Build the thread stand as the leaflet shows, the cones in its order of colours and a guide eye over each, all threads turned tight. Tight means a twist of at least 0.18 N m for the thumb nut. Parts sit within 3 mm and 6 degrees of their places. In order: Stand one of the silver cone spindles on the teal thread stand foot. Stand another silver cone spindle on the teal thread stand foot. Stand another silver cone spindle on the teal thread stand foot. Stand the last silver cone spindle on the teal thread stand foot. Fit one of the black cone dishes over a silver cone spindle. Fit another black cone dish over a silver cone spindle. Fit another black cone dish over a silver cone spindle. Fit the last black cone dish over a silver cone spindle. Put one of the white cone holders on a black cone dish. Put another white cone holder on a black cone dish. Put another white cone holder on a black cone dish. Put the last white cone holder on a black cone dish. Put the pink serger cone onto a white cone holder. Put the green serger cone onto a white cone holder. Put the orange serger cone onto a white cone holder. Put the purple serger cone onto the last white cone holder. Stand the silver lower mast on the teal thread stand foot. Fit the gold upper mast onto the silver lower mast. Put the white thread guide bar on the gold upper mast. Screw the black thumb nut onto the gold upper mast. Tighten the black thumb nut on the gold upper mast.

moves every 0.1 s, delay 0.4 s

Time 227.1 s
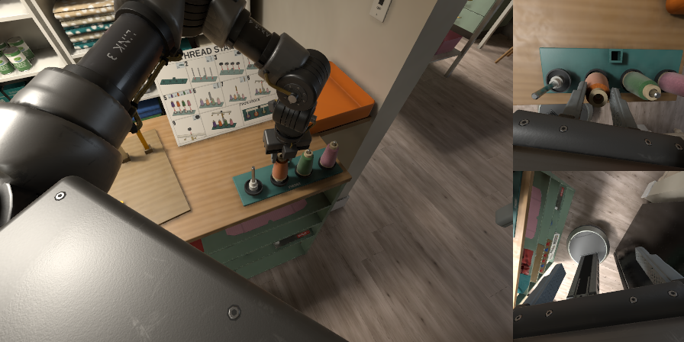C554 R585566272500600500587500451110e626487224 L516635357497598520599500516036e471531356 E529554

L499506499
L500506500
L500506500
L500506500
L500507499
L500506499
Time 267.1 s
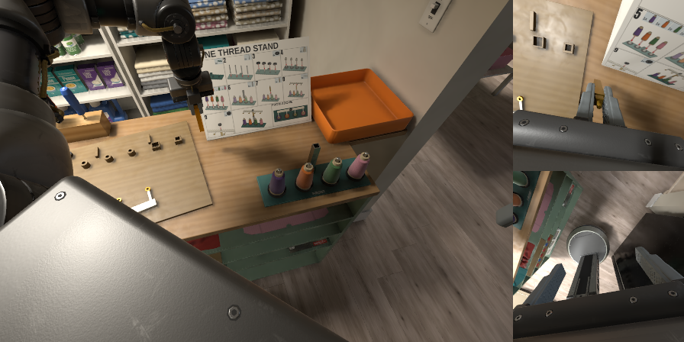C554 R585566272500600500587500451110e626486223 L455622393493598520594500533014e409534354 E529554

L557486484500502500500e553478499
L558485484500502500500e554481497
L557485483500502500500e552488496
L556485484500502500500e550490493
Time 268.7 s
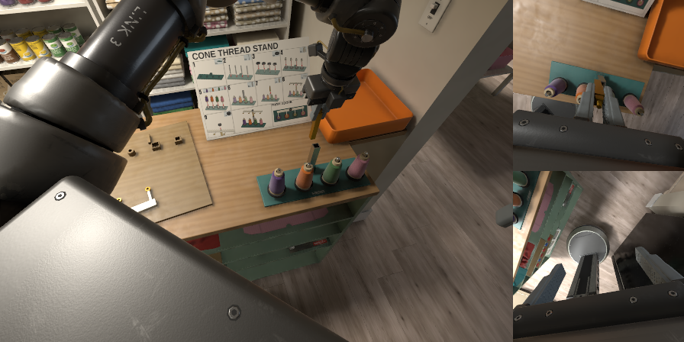C554 R585566272500600500587500451110e625486224 L540607370494598521597501524014e487518345 E529554

hold
hold
L500501500
L500503500
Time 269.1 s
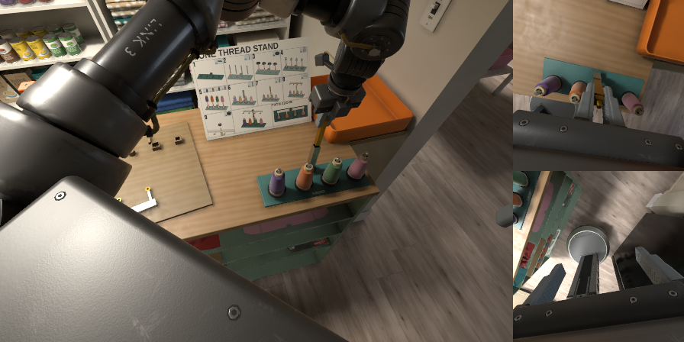C554 R585566272500600500587500451110e626486224 L543611369494598520597501523013e490521345 E529554

L500505500
L500505500
L500506500
L500506500
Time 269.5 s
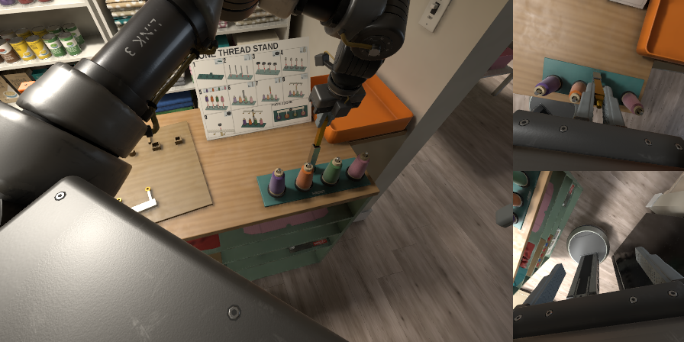C554 R585566272500600500587500451110e625486224 L542611369494598520597501523013e490521345 E529554

L500506499
L500506499500500499500
L500506500
L499505500
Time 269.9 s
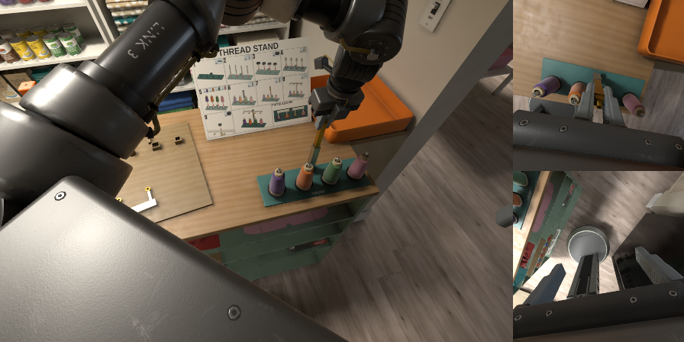C554 R585566272500600500587500451110e626486224 L543614369494598520597501523013e491523345 E529554

L499505500
L500505500
L500506500
L500505499
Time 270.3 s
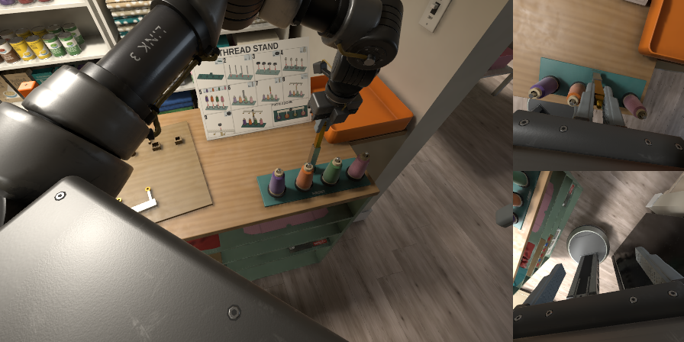C554 R585566272500600500587500451110e626486224 L543616369495598520597500523013e491524346 E529554

hold
hold
L500499500
hold
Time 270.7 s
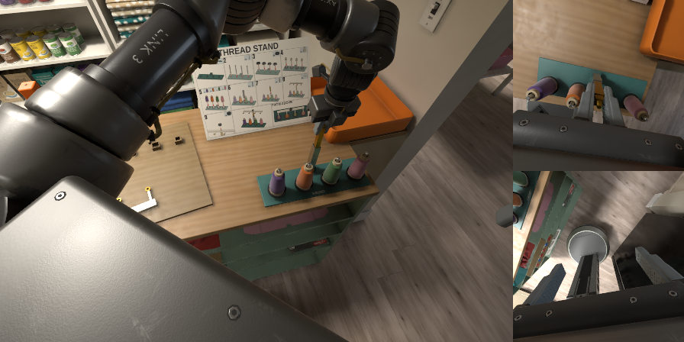C554 R585566272500600500587500451110e626486224 L543619369495598520597500523013e491526346 E529554

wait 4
L500500500500500500513
hold
hold
hold
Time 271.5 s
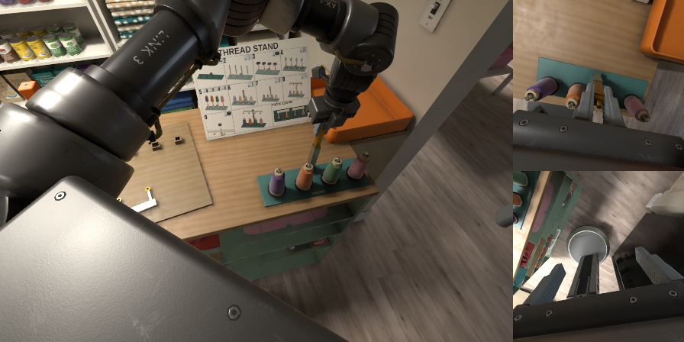C554 R585566272500600500587500451110e626486224 L543619369495598520597500523013e491526346 E529554

hold
hold
L499493500
L499482500
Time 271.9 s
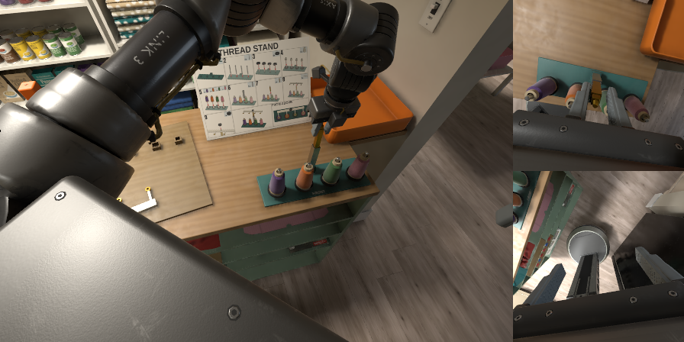C554 R585566272500600500587500451110e626486224 L543619369495598520597500523026e491526346 E529554

L498468500
L496459500
L489459501500502500500
L478467502499505501500
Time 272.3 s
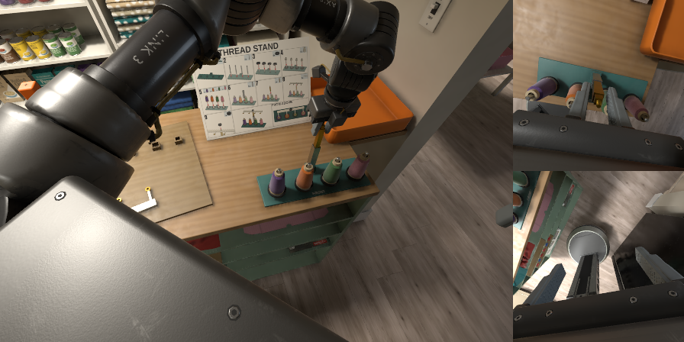C554 R585566272500600500587500451110e626486224 L543619369495598520597500523026e491526346 E529554

L463481505499508501516
L450495506498511501500
L440508506498513501500e440494518
L433516504498515501500e434499518
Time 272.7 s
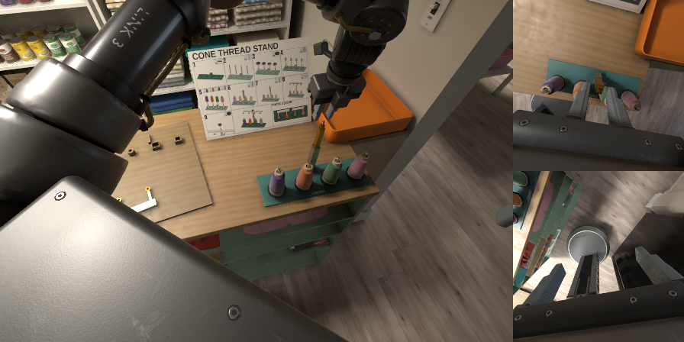C554 R585566272500600500587500451110e625487224 L540603369496598521598500521026e487517345 E529554

L430521501498515501500e432504515
L430522498498516501500
L429524496498516501500
L430524493498516501500
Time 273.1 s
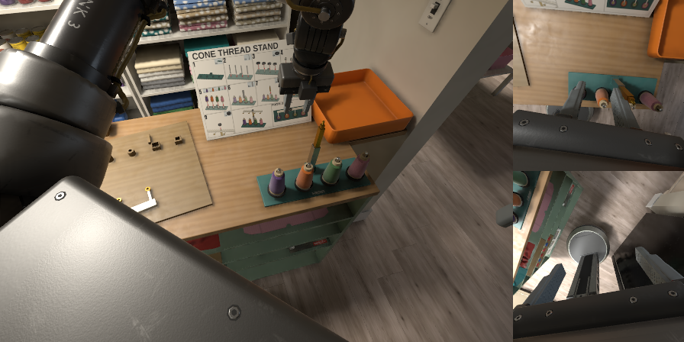C554 R585566272500600500587500451110e626486224 L520602371497598519600501506042e469512350 E529554

L430524490497516501500
L431524488498516501500e425530495
L432524485498516500500e426532488
L432525482499517500500
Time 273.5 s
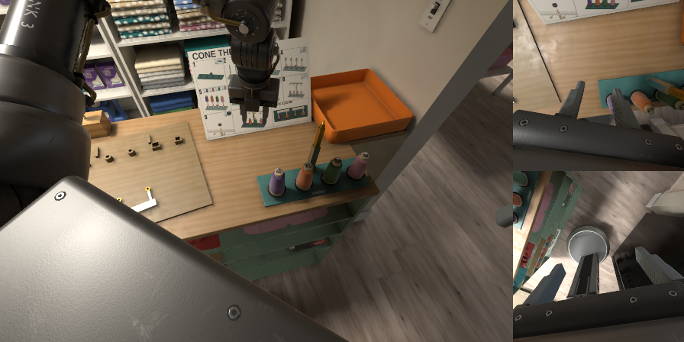C554 R585566272500600500587500451110e626487224 L494611371500598517599502485042e442515355 E529554

L433524479499517500500
L435524476499517501500e428536466
L436524474499516501500
L436524471499516500500
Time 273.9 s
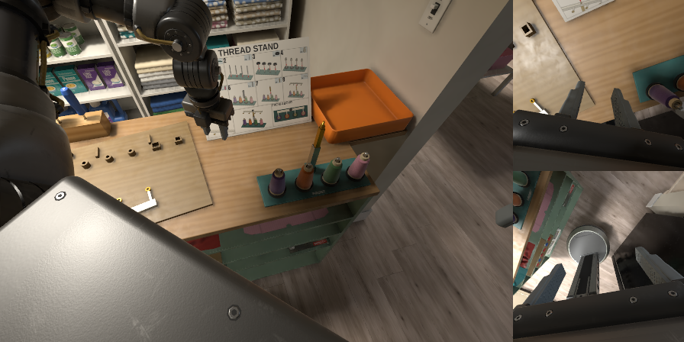C554 R585566272500600500587500451110e626487224 L467620366503599514593502464042e414525353 E529554

L437524469499516500500
L439524466499517500500
Re500500501 L440525463499517500500e449532425
L441524461500516500500e456521421
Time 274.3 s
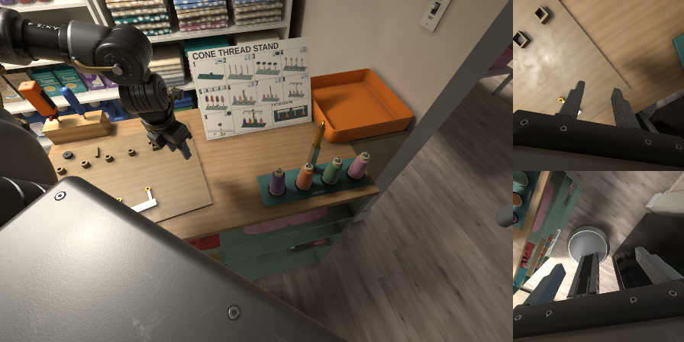C554 R585566272500600500587500451110e626487224 L442630356506599512583502444042e386538341 E529554

L441522459500516500500e465515418
L445521458500516500500
L451520459500515499500
L458518464500512500500e488507435
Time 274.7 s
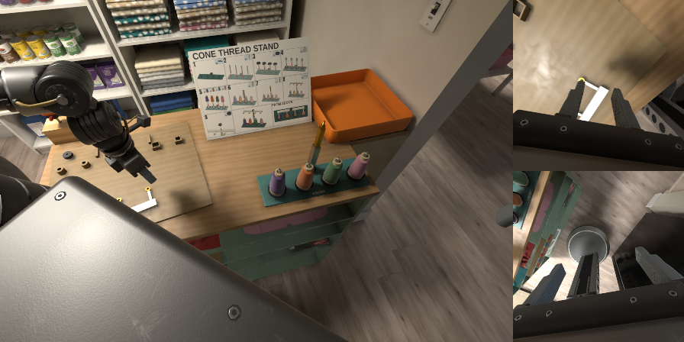C554 R585566272500600500587500451110e626487224 L419639343510599509569500427042e363553315 E529554

L468514471500509500500e494506450
L479509481500507500500
L487505489
L494502495500502500500
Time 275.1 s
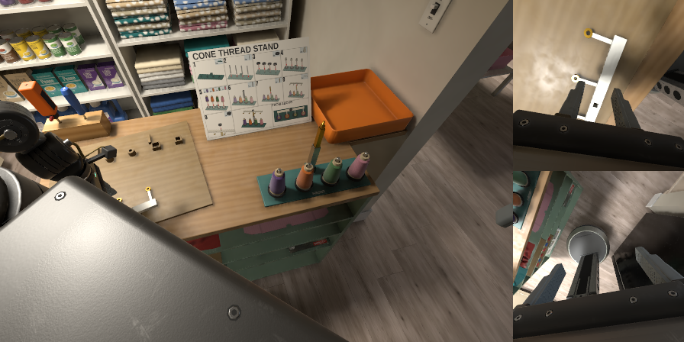C554 R585566272500600500587500451110e626487224 L398647328512599507553500415042e351558285 E529554

hold
hold
hold
L501509500
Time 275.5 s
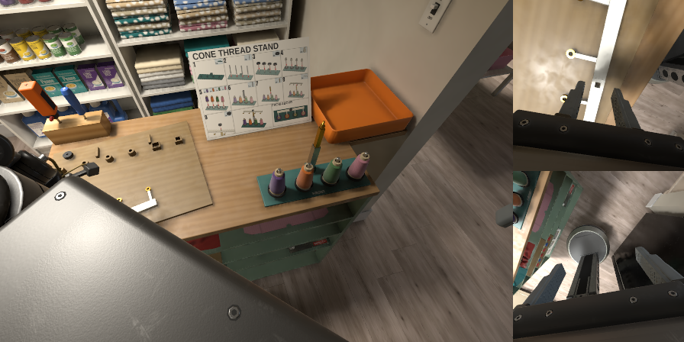C554 R585566272500600500587500451110e626487224 L390651321513599507546500411042e350560270 E529554

L501518500
L501524501
L500523501e501511503
L500519500e502512502
L500513500
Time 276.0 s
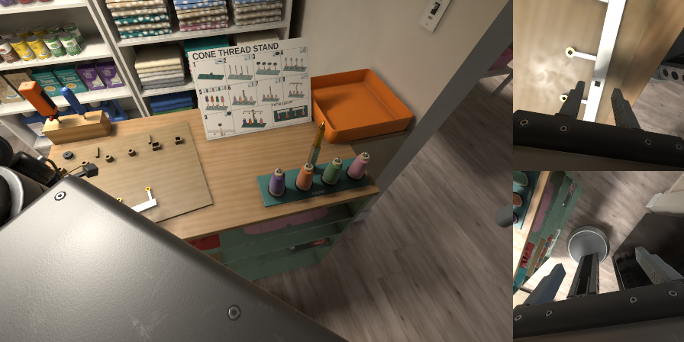C554 R585566272500600500587500451110e626487224 L390652320513599507545500411042e350560269 E529554

L500507499
hold
L500500500
L500499500500500500460
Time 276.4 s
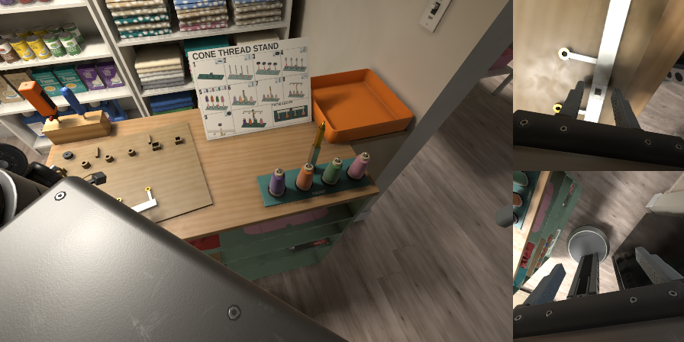C554 R585566272500600500587500451110e626487224 L390660320513599506545500411042e350564271 E529554

L500500500500500500460
L500500500500500500460
hold
L500500500500500500473
hold
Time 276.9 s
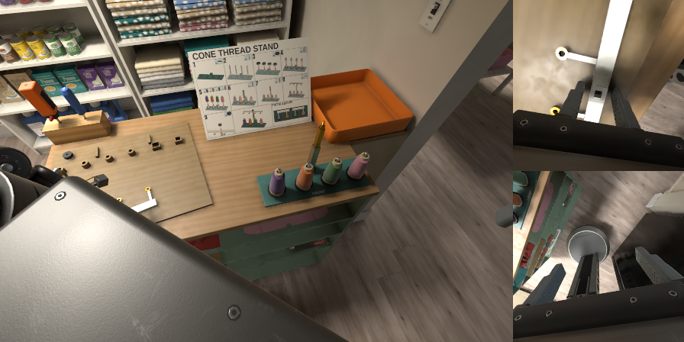C554 R585566272500600500587500451110e626487224 L390662320513599506545500411042e350565271 E529554

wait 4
L504490504500497500500
L510480509499493500500
L524472521498486501500
L536468532497478501500
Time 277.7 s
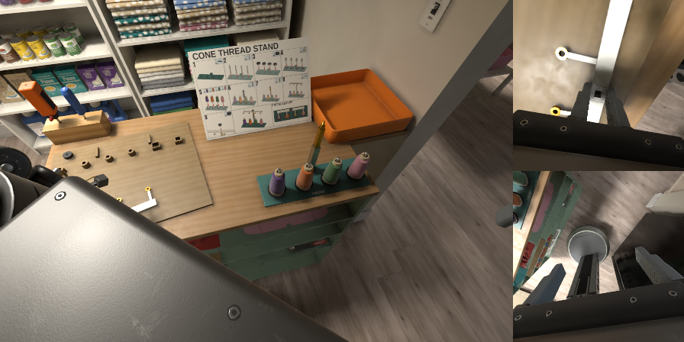C554 R585566272500600500587500451110e626487224 L390662320513599506545500411023e350565271 E529554

L546467540496472501500
L551469542495469501500
L556471541495467501500
L557472539496466502500
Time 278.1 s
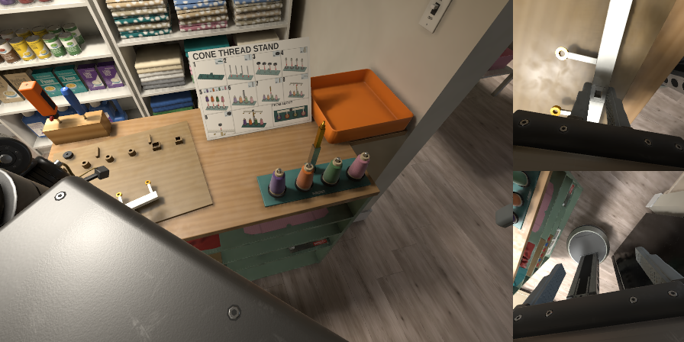C554 R585566272500600500587500451110e626487224 L394656324512599507553499415023e351562277 E529554

L559471536497465502500
L559471534497465502500
L561471532498464502500e557475563
L561472531498464502500e562471556
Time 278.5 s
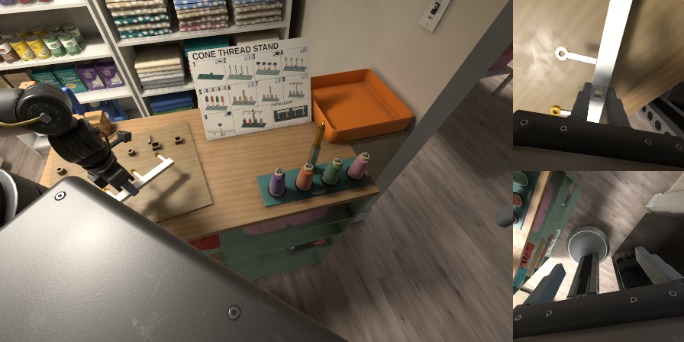C554 R585566272500600500587500451110e626487224 L412644339508600505582496443023e358555307 E529554

L562472528498464502500e565467548
L564472525498464502500e571463541
L565472521499464502500e573464533
L566471519500464502500e575463525
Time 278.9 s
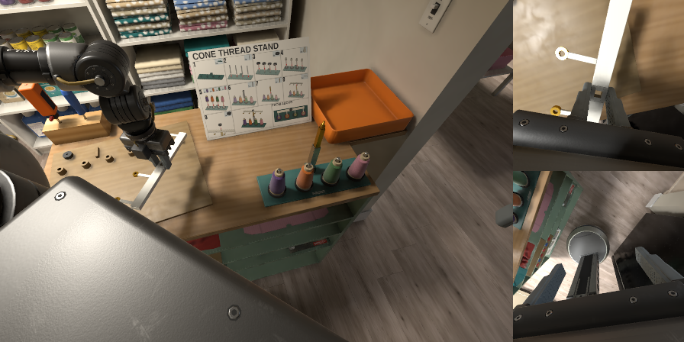C554 R585566272500600500587500451110e626487224 L435633353503600503599497486023e378546335 E529554

L567472516500464503500e575466518
L568472515500464503500e576471512
L568474511501464503500e577471504
L568475509501464503500e575476499
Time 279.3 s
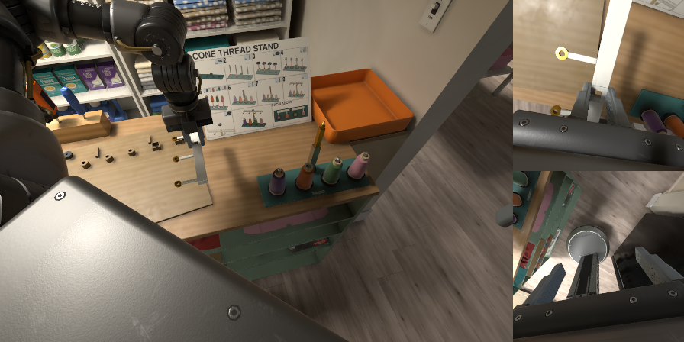C554 R585566272500600500587500451110e626487224 L460623363499600501594500533023e405533352 E529554

L569476505502465503500e577479493
L571477503502464503500e578484488
L571480500502465503500e580484480
L572482498503465503500e582491475
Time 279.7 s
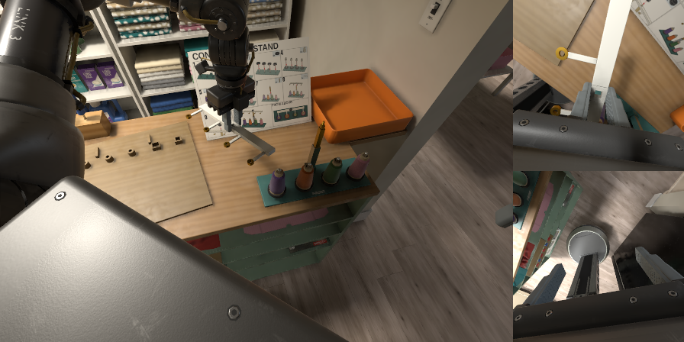C554 R585566272500600500587500451110e626487224 L485612369494600500568504573023e434521357 E529554

L567487496503468503500e576499472
L560493494503471503500e570507471
L548501495503477502500e556513475
L536507495502483501500e545516480
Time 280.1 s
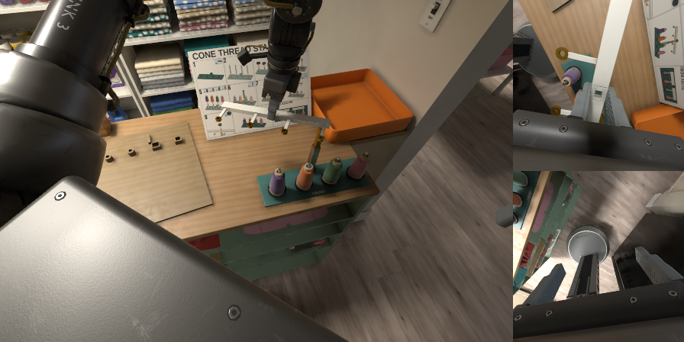C554 R585566272500600500587500451110e626487224 L513604370490600498526505596023e464514352 E529554

L521513497501489501500
L510514499
L503510500501498500500
hold
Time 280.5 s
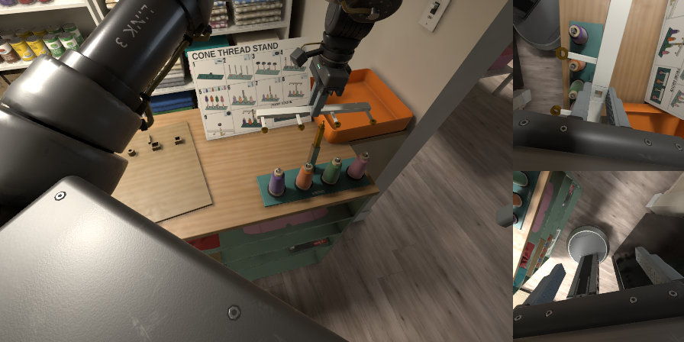C554 R585566272500600500587500451110e625486224 L534600369487599497490502600023e491515342 E529554

hold
hold
hold
L500501500
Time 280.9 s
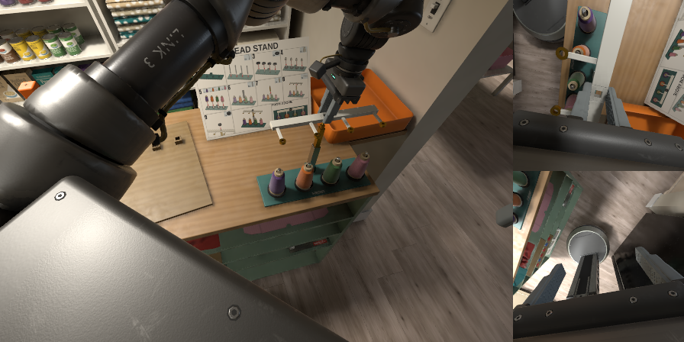C554 R585566272500600500587500451110e626487224 L542605367486599497477500597023e499520339 E529554

L500504501
L500506500
L499506500
L500506499
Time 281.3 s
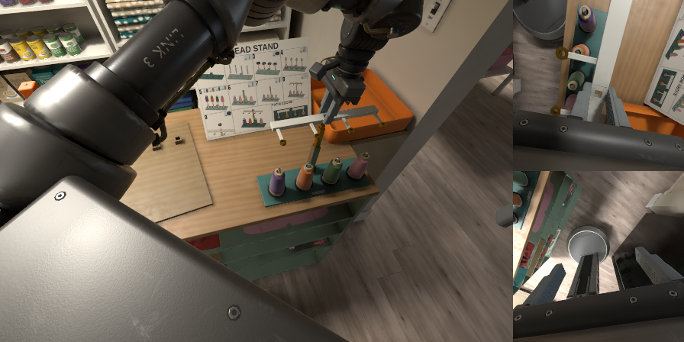C554 R585566272500600500587500451110e626487224 L542605367486599497477500597023e499520339 E529554

L500506500
L500504500
hold
hold
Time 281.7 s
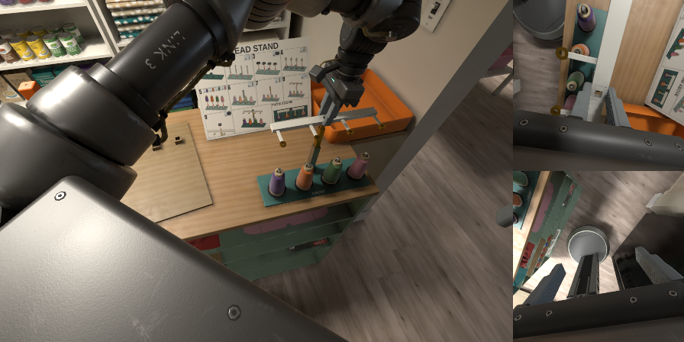C554 R585566272500600500587500451110e626487224 L542607367486599497477500597023e499522339 E529554

hold
L499501500
L499504500
L500506500
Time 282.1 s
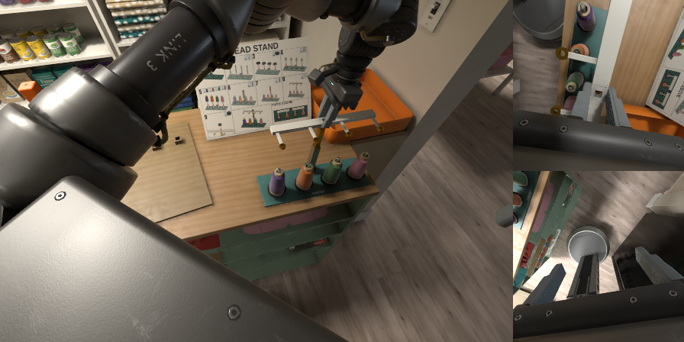C554 R585566272500600500587500451110e626487224 L542609368486599497477500597023e499523340 E529554

L500506500
L500506500
L500506499
L500505499
hold
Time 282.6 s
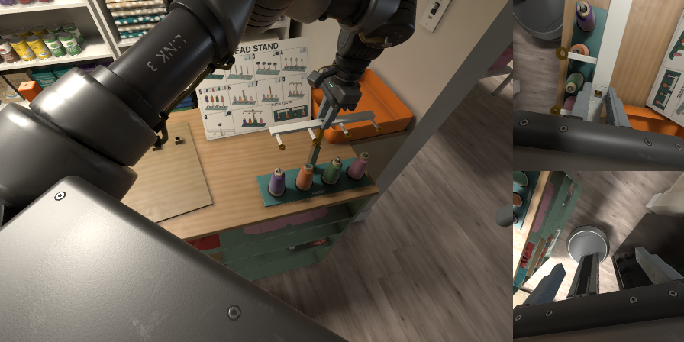C554 R585566272500600500587500451110e626487224 L542610368486599497477500597023e499524340 E529554

hold
hold
hold
hold
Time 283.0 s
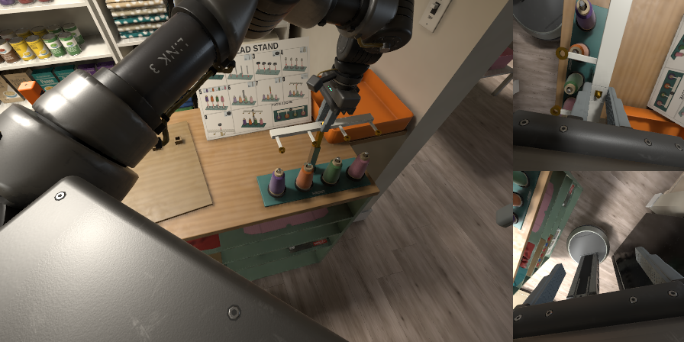C554 R585566272500600500587500451110e626487224 L542613368486599497477500597023e499525340 E529554

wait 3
L499500500499500500513
hold
hold
L500500500
hold
hold
L499496500
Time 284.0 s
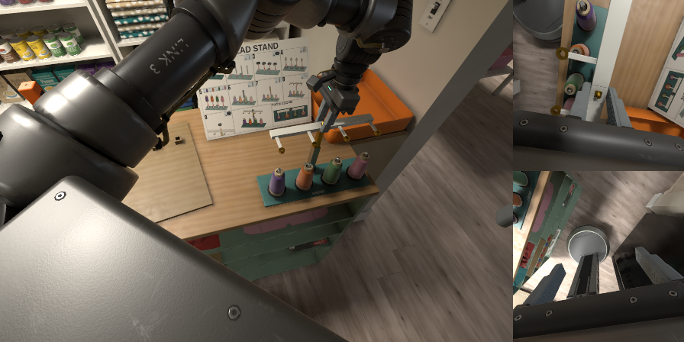C554 R585566272500600500587500451110e626487224 L542613368486599496477501597033e499525340 E529554

L497488501
L491481502501499500500
L481481505
L467486508500498499508
L451493512500498499500
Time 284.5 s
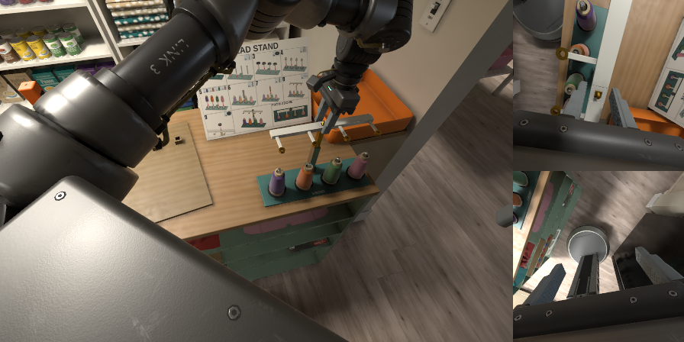C554 R585566272500600500587500451110e626487224 L542612368486599496477501597036e499525340 E529554

L439498515500497499500
L431502516500497499500e431490524
L428506515500496499500e429494520
L428508513501497499500e429499516
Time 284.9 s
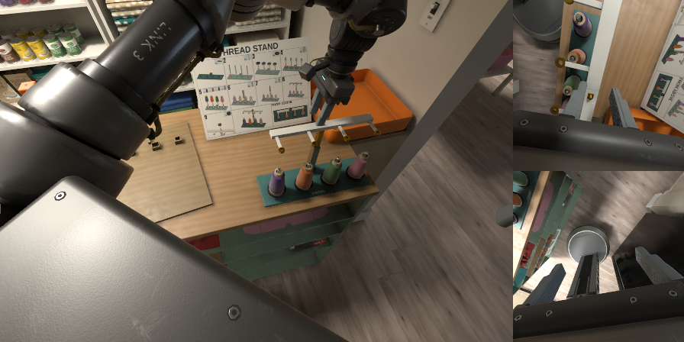C554 R585566272500600500587500451110e625487224 L537606369486599497476500597036e491520344 E529554

L429510512501497499500e431502511
L428511512501496499500e431503506
L427513512500496499500e434506502
L427514511500496499500e435510499
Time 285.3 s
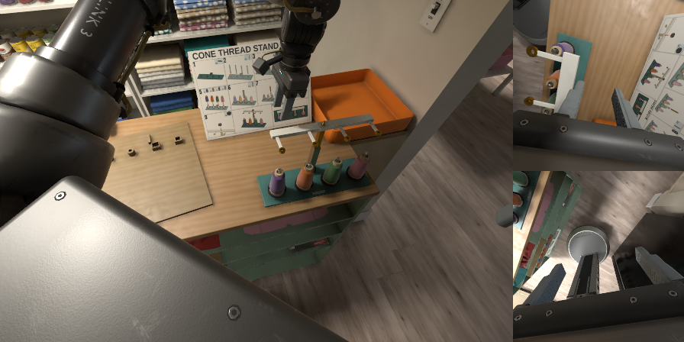C554 R585566272500600500587500451110e626487223 L511606375488599497472500596044e466516353 E529554

L428515510500497499500e437511495
L429515508501497499500e439511491
L428516507501497499500e440513487
L428516506501496499500e440518484
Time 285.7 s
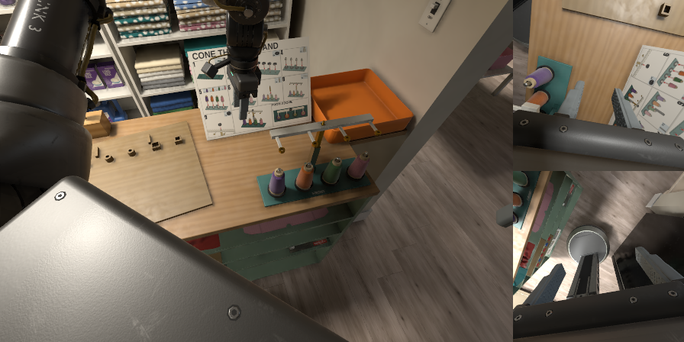C554 R585566272500600500587500451110e626487224 L487610379490599498468499595044e439517356 E529554

L429516506500496499500e442524482
L429516505500496499500
L428517505501497499500
L428518504501497500500
